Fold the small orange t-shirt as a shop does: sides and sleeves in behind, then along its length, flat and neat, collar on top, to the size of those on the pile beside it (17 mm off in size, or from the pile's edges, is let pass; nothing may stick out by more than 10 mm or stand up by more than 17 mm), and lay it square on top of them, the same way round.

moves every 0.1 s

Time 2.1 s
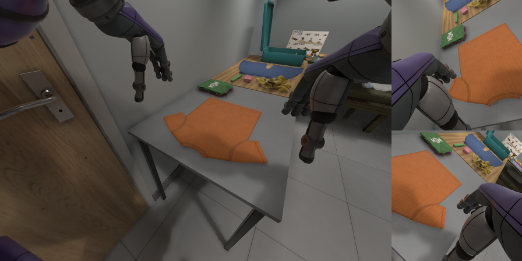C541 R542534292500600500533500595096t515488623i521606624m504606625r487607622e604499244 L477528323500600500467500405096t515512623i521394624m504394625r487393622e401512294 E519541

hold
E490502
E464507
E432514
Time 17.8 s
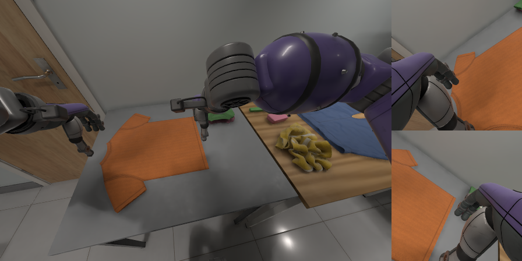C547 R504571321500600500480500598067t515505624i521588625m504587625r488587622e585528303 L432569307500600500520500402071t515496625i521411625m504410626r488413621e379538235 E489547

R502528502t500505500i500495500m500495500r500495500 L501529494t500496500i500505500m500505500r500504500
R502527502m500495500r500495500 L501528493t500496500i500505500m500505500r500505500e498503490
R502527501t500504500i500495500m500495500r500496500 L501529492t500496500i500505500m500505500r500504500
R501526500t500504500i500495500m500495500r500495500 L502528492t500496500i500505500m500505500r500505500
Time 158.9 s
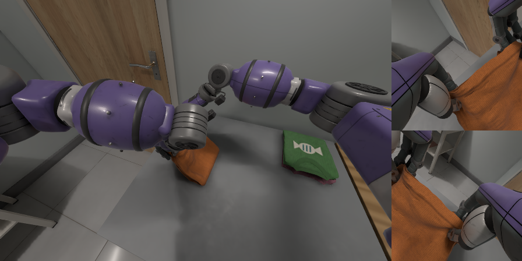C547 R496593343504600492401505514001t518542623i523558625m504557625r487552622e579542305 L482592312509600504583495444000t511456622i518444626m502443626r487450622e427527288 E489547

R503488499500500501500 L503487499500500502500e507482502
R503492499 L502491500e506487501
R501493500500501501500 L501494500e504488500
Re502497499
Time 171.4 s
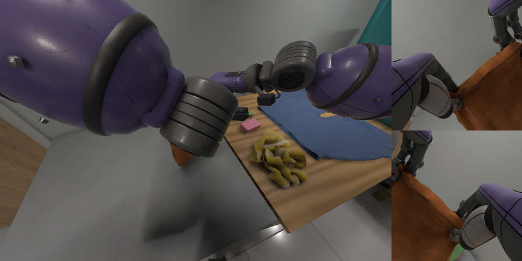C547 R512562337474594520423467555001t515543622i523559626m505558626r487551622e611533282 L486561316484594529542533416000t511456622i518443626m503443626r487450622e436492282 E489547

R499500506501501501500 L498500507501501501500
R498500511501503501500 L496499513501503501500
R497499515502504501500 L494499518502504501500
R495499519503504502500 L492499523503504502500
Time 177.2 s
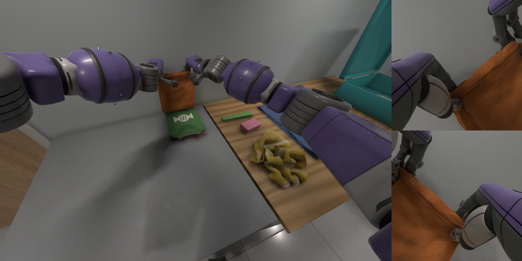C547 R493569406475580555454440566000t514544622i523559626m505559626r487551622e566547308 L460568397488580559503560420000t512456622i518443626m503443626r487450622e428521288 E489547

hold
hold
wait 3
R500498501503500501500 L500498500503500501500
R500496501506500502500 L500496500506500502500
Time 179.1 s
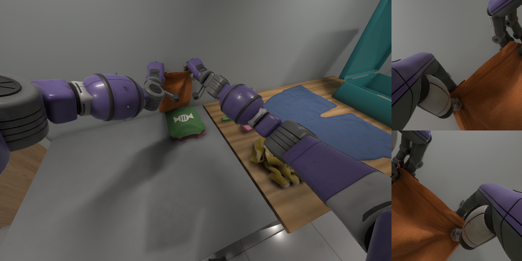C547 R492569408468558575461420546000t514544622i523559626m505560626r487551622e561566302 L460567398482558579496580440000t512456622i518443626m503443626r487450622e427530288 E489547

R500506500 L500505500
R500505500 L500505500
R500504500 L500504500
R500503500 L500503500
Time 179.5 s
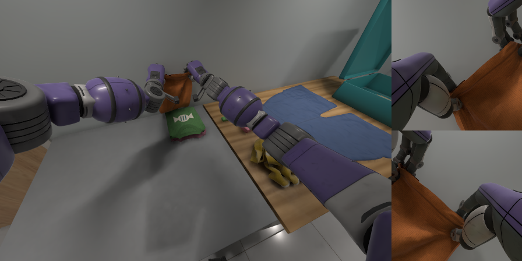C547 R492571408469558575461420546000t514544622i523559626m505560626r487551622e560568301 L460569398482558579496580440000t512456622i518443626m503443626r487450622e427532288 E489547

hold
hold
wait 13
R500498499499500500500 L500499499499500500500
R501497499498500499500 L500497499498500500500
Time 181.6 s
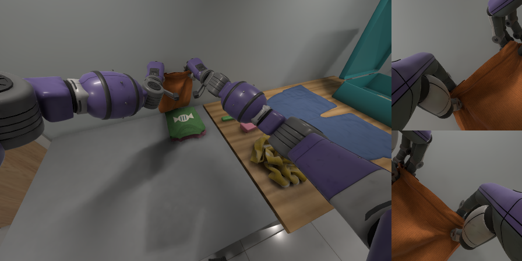C547 R492568407470562572460423550000t514544622i523559626m505560626r487551622e564563302 L460566397482562576497577436000t512456622i518443626m503443626r487450622e426528288 E489547

R501495496496500499500e510486504 L502494496497500499500
R502495496497500499500 L501495496497500499500
R501495496497499499500 L501496496497500499500
R502496496497500499500 L501496496497500499500
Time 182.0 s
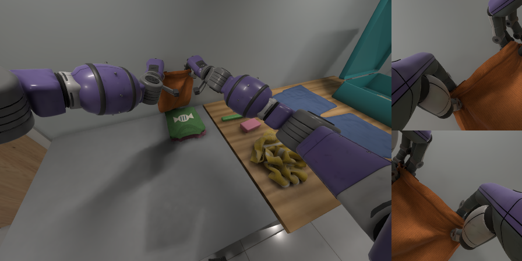C547 R493566405470566569459426553000t514544622i523559626m505560626r487551622e568558304 L461565395483566573498574433000t512456622i518443626m503443626r487450622e425525287 E489547

R502496495498500499500 L501496496498500499500e499491499
R502497495498500499500 L502496496498500499500
R501497497 L502498497
R500500498498500500500 L501499498499500500500
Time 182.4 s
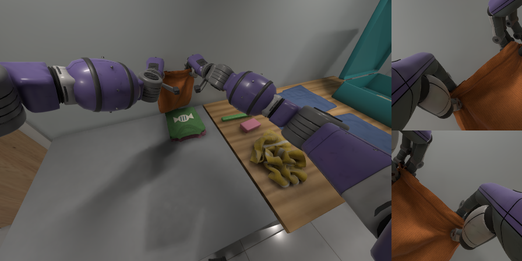C547 R494565403471569567458428556000t514544622i523559626m505560626r487551622e570557304 L462564393484569571500572431000t512456622i518443626m503443626r487450622e424523287 E489547

L500499499499500500500
R500499500
hold
L500500500
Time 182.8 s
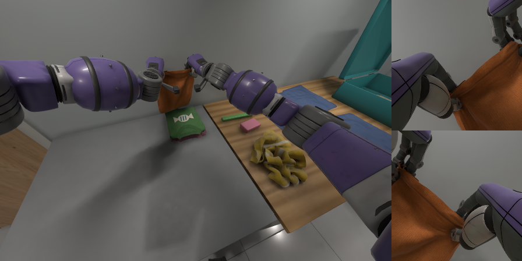C547 R494565403471569566458429556000t514544622i523559626m505560626r487551622e570556304 L462563393484569570500571430000t512456622i518443626m503443626r487450622e424522287 E489547

hold
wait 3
R496499498 L496499498
R492498496499499499500 L492498495499500499500
R485497492498499499500 L485497492498499499500
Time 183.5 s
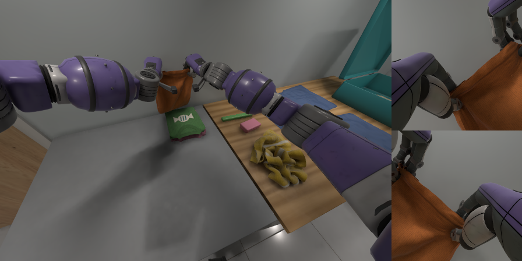C547 R491564402471570565457430557000t514544622i523559626m505560626r487551622e569556304 L459563392485570570500571429000t512456622i518443626m503443626r487450622e422522286 E489547

R480496490497499499500 L480496489497498499500
R475496488497498499500 L476496486496498499500e481489489
R473495486497498499500 L474495485496499499500e478489486
R473496485497499499500 L473497484497499499500e477490484
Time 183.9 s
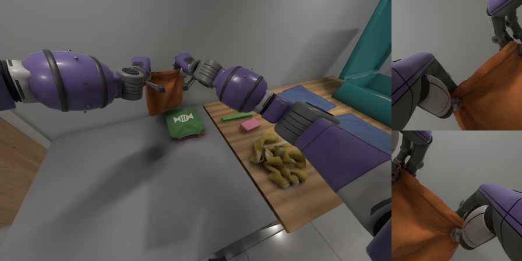C547 R482563397471573562455432559000t514544622i523559626m505560626r487551622e565555306 L451562386484573566503567426000t512456622i518443626m503443626r487450622e414518281 E489547

R474497486497499498500 L474497485497499499500
R474500486497499498500 L474500485497499499500
R475501486497500499500 L475500486497500499500
R474503485497500499500e484500503 L474503485497500499500e480496482
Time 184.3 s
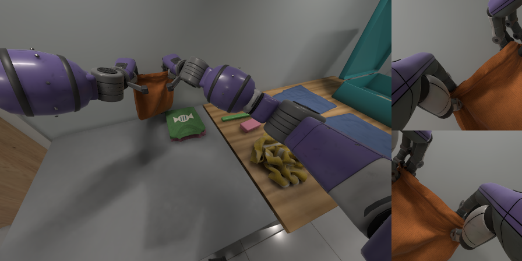C547 R469563390472577558453437562000t514544622i523559626m505560626r487551622e558554307 L438561379485576563504564423000t512456622i518443626m503443626r487450622e404516274 E489547

R472503484497500499500e482499503 L471504484497500499500e480496481
R471504483497500499500 L471504484497500498500e480497479
R470505482497500499500 L470505483497500499500
R472507483497500499500 L472507483497500499500
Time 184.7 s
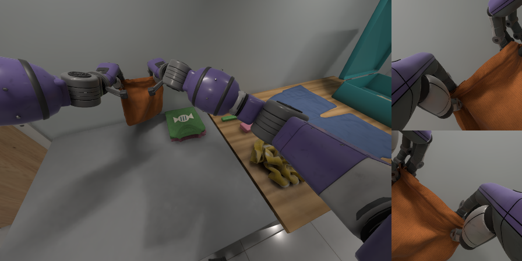C547 R457565382473580554452440564000t514544622i523559626m505560626r487551622e550555308 L426564372486579559505560420000t512456622i518443626m503443626r487450622e396515265 E489547

R473508483497500499500 L473508483497500499500
R477507484 L476507484498500499500
R479508484499500499500 L478508484498500500500e487502481
R482509485499500499500 L483509485e489502483
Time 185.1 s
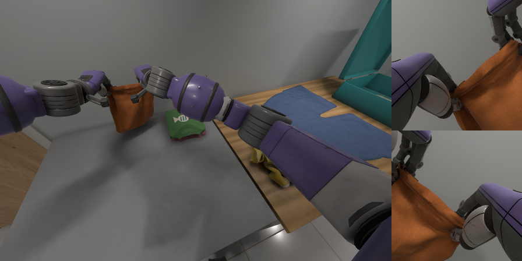C547 R447568375474581552452442566000t514544622i523559626m505559626r487551622e542557307 L415567365486581557506558419000t512456622i518443626m503443626r487450622e389517256 E489547

R486509486499500500500 L486509486499500499500e491504486
R490510486 L490510487
R493510486 L493510487
R495512486 L495512486
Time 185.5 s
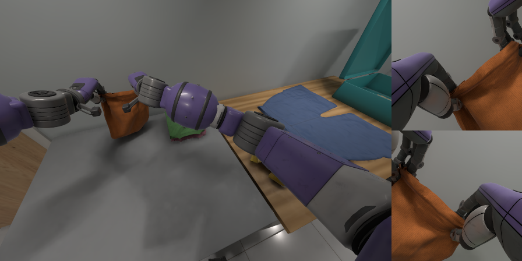C547 R443572369474581552452443566000t514544622i523559626m505559626r487551622e538560305 L412571359487582556506557418000t512456622i518443626m503443626r487450622e385518251 E489547

R496513486e500507496 L495514485
R497515485 L497514485e493514487
R498516485 L498515485e494516489
R500516485 L500516485
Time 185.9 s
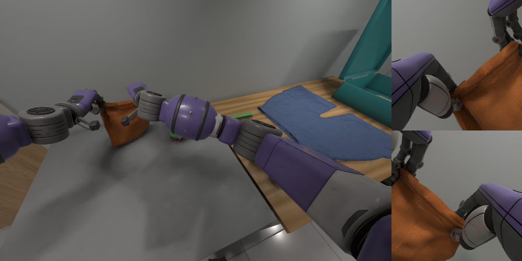C547 R442579363474581552452443566000t514544622i523559626m505559626r487551622e539565303 L410578352487582556506557418000t512456622i518443626m503443626r487450622e382524246 E489547

R503515484 L503516484
R505515484 L505515484
R506515484 L506514484
R506515482 L506514482501500501500
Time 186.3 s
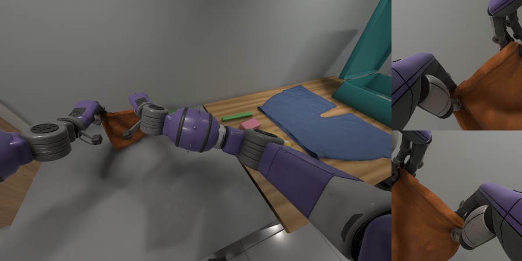C547 R444586356474581552452443566000t514544622i523559626m505559626r487551622e542571300 L412584345487581556506558418000t512456622i518443626m503443626r487450622e381528242 E489547

R507515481501500500500 L507515481
R508515480 L508515480501500500500
R508515480501500500500e511513492 L508515480501500500500e498507494
R507516480501500500500e510512492 L508516480502500500500e498506494
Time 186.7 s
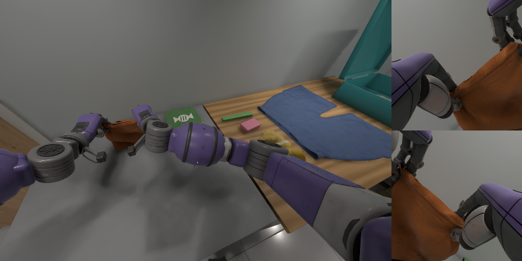C547 R447592347474580553452441565000t514544622i523559626m505559626r487551622e546576296 L416590337486580558506559420000t512456622i518443626m503443626r487450622e379532238 E489547

R507516481502500501500e510512490 L507516480
R507516481 L507517481501500501500
R507517481 L507517482
R507518481501500500500 L507517481501500500500
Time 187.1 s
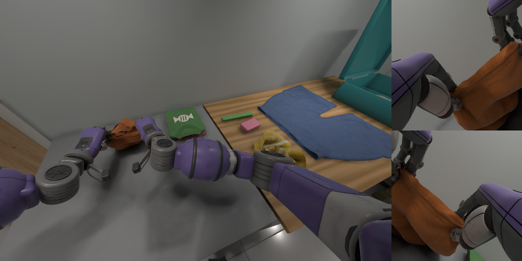C547 R450599339473579555452440564000t514544622i523559626m505559626r487551622e550582291 L419598328485579560506561421000t512456622i518443626m503443626r487450622e379536236 E489547

R506517482 L507517481501500500500
R506517482501500500500 L507517482e500514494
R507517483 L507516483501500501500
R507516483501500501500e508508490 L506515483
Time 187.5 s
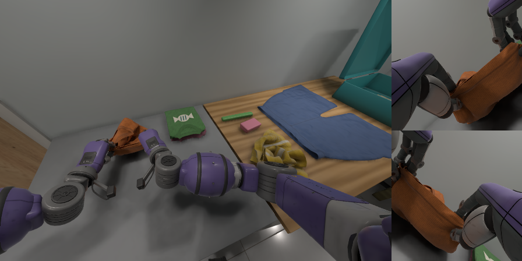C547 R453606331472578556453438563000t514544622i523559626m505559626r487551622e554587286 L422604321485578561505562422000t512456622i518443626m503443626r487450622e379541234 E489547

R506513484 L506514484501500500500
R506513484501500500500 L506514484501500500500
R506512484501500500500 L506513484
R505512484502500500500 L506512484502501500500
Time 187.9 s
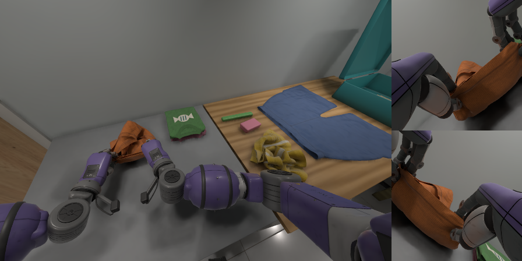C547 R456611324472577557453437562000t514544622i523559626m505560626r487551622e557591281 L424610314485577562505563423000t512456622i518443626m503443626r487450622e380545233 E489547

R505512484 L506511484
R505511486501500501500 L505510486501500501500e502512495
R505509488501500501500 L505509488501500501500
R504506491 L503507490
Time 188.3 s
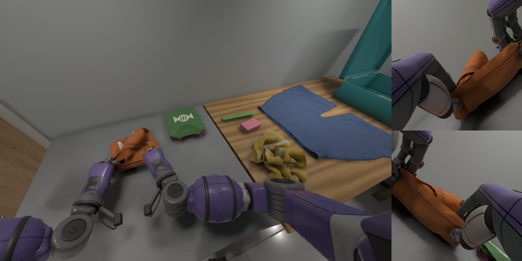C547 R458615319471576559454435561000t514544622i523559626m505560626r487551622e559594276 L426614308484576564504565424000t512456622i518443626m503443626r487450622e380549231 E489547

R502504494501500500500 L502504494501500500500
R501502497e501499500 L501502497
hold
hold
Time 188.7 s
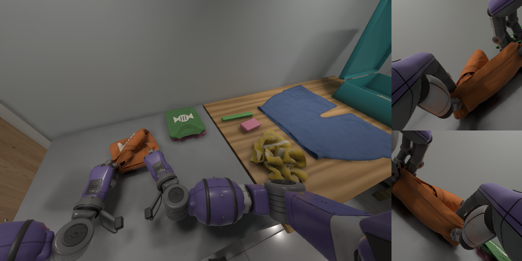C547 R458616317471575559454435560000t514544622i523559626m505560626r487551622e560594276 L427615307484575564504565425000t512456622i518443626m503443626r487450622e381550231 E489547

hold
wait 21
R499500501
Rt503515494i497485495m500491496r500503500
R499500502t502499500i497496498m499498498r500508500
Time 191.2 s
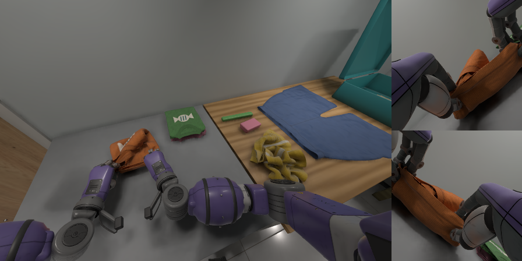C547 R458616318471575559454435560001t514543622i523559626m505559626r487553621e559594276 L427615307484575564504565424000t512456622i518443626m503443626r487450622e381550231 E489547

R499500502t501491502i498500499m499500499r500508500
R499499502t502485502i499506499m500505499r500509500
R499499501t501490502i500503500m500503500r500503500
R499500502t500490501i500507501m500506500r500507500
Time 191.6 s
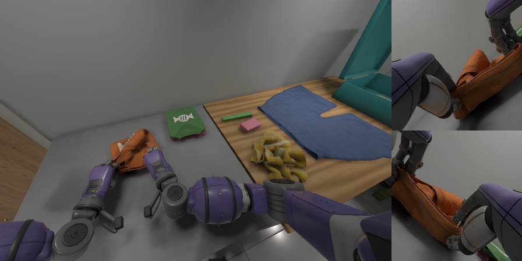C547 R457616318471575559454435560017t515530624i521562625m504562625r487562621e559594276 L427615307484575564504565424000t512456622i518443626m503443626r487450622e381550231 E489547

R498500502t500497500i500503500m500503500r500504500
Rt500495500i500506500m500506500r500507500
R499499501t500499500i500502500m500502500r500502500
R499499502t500495500i500506500m500506500r500506500
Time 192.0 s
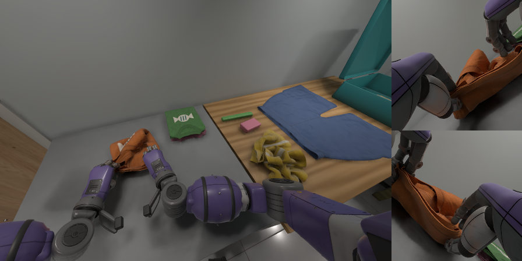C547 R457616319471575559454435560026t515526624i521567625m504568625r487568621e558594276 L427615307484575564504565424000t512456622i518443626m503443626r487450622e381550231 E489547

R499500502t500498500i500502500m500502500r500502500
R499500502t500494500i500506500m500506500r500506500
R499499501t500498500i500502500m500502500r500502500
R500499498t500495500i500505500m500504500r500504500
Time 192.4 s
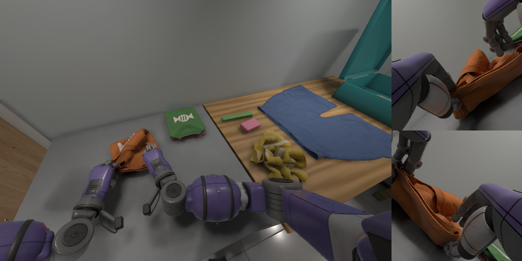C547 R456616320471575559454435560036t515522624i521573625m504573625r487573622e558594277 L427615307484575564504565424000t512456622i518443626m503443626r487450622e381550231 E489547

R503500494t500498500i500502500m500502500r500502500
R506500490t500495500i500504500m500504500r500505500
R507499488t500498500i500501500m500502500r500502500
R506499489t500495500i500504500m500504500r500504500
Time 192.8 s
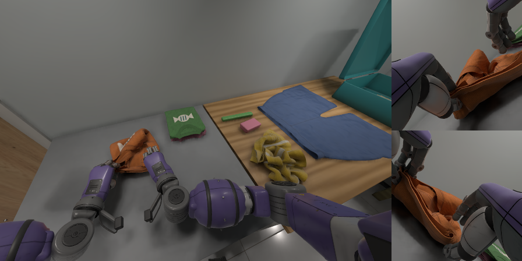C547 R458615316471575559454435560043t515518624i521576625m504576625r487577622e560595275 L427615307484575564504565424000t512456622i518443626m503443626r487450622e380550231 E489547

R505499492t500498500i500502500m500502500r500501500e504500499
R503497495499500500500t500496500i500504500m500504500r500504500e503498503
R502494500498499500500t500498500i500502500m500502500r500502500
R503491503497498499500t500497500i500503500m500503500r500503500
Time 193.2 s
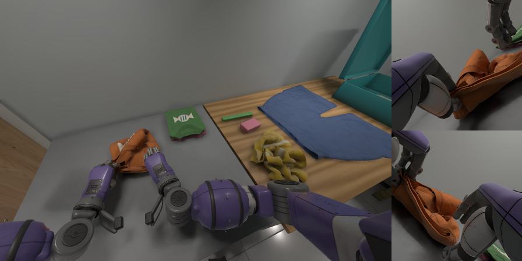C547 R460613314471576557453436561051t515514624i521580625m504580625r487580622e562594275 L427615307484575564504565424000t512456622i518443626m503443626r487450622e381550231 E489547

R505488504496498498500
R505485504495497498500t500497500i500502500m500502500r500502500
R505483504494496498500i500502500m500502500r500502500
R506482505494496498500t500498500i500502500r500502500
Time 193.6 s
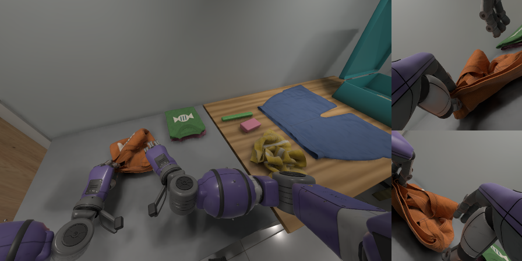C547 R462607315470581550448442563056t515511624i521582625m504583625r487583622e565590280 L427615307484575564504565425000t512456622i518443626m503443626r487450622e380550231 E489547

R505483505493496498500t500498500i500502500m500502500r500502500
R504484505493496497500
R503486503494496497500t501498500i500502500m500502500r500502500
R501487504495495497500e503483516
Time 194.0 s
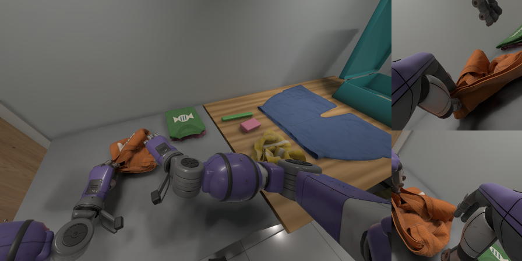C547 R464601317471587540442451565060t515509624i521584625m504584625r487585622e567585286 L427615307484575564504565424000t512456622i518443626m503443626r487450622e381550231 E489547

R499488505495494496500t500498500i500502500m500502500r500502500
R497488508495494495500
R495488510495493495500t500498500i500502500m500502500r501502500
R493487513494492494500
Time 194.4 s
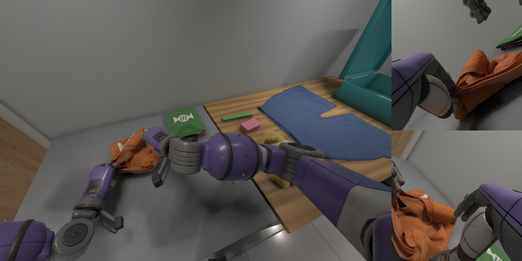C547 R463596320474592531432460562064t515507624i521586625m504586625r488587622e567577293 L427615307484575564504565424000t512456622i518443626m503443626r487450622e381550231 E489547

R492488515494492494500t500498500r500502500
R490488517494492494500
R490488517494492494500i500501500m500501500
R490489517494492495500t500499500
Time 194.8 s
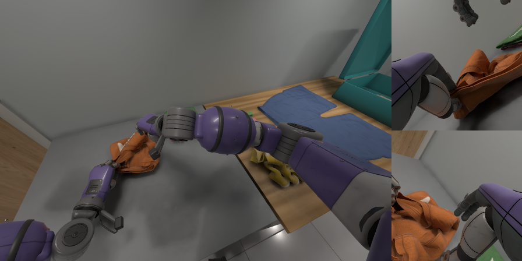C547 R459591327480596519422472556066t515506624i521587625m504587625r487588622e563566301 L427615307484575564504565424000t512456622i518443626m503443626r487450622e381550231 E489547

R489490516494492495500t500499500i500502500m500502500r500501500
R490490516495493495500t500499500e486477513
R490491515495494496500t500499500r500501500e487479511
R492494513496495496500t500499500
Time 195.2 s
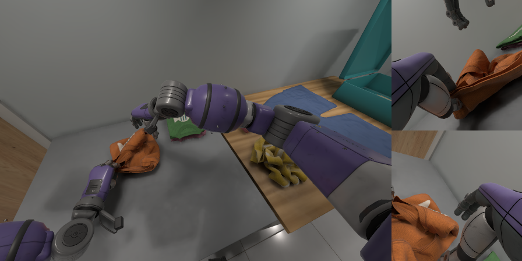C547 R454587333485598510415482550069t515505624i521589625m504589625r487589622e557557307 L427615307484575564504565424000t512456622i518443626m503443626r487450622e381550231 E489547

R493495511497496497500
R495496508498497498500
R497497505499498499500
hold
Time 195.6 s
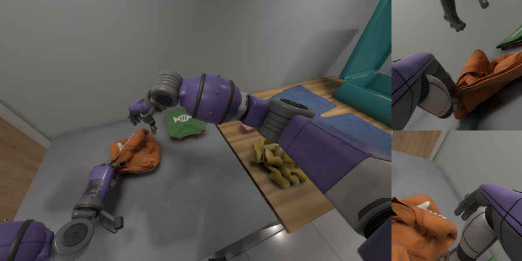C547 R453586336488599507412486546069t515505625i521589625m504589625r487589622e553553308 L427615307484575564504565424000t512456622i518443626m503443626r487450622e380550231 E489547

hold
R500500500500500500500
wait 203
R498502501
R496504502500500501500
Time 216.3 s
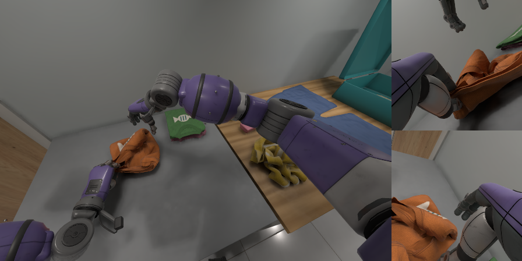C547 R452586337488599507412486546069t515505625i521589625m504589625r487589622e552553308 L427615307484575564504565424000t512456622i518443626m503443626r487450622e380550231 E489547

R493507503501501502500
R490510503501501502500
R488513504501501502500
R488513506502501502500
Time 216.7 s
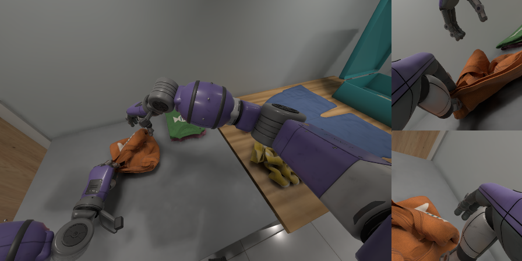C547 R448591338485599508414483547069t515505625i521589625m504589625r487589622e549556307 L427615307484575564504565424000t512456622i518443626m503443626r487450622e381550231 E489547

R487514505502501503500
R488516504502501503500
R490515504501501503500
R492514504501501502500
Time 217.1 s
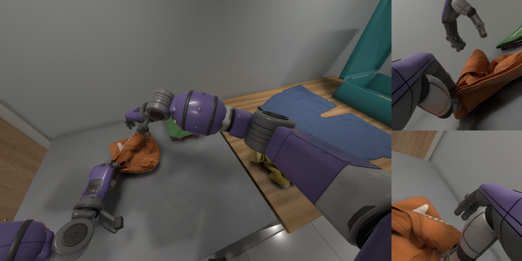C547 R443597340481598510415478548069t515505625i521589625m504589625r487589622e545560306 L427615307484575564504565424000t512456622i518443626m503443626r487450622e380550231 E489547

R494513503501501501500
R495512502501500501500
R496513501501500501500
R497513501501500501500
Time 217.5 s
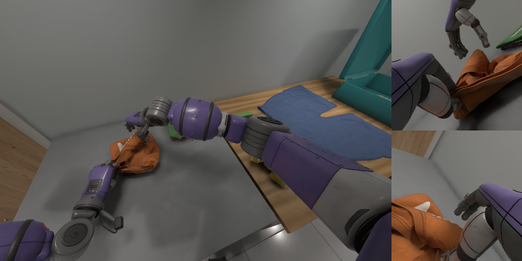C547 R441602341480597512415477548069t515505625i521589625m504589625r487589622e543563304 L427615307484575564504565424000t512456622i518443626m503443626r487450622e380550231 E489547

R497514502
R498514502500500501500
R498512501
R498511501501500501500e498503498
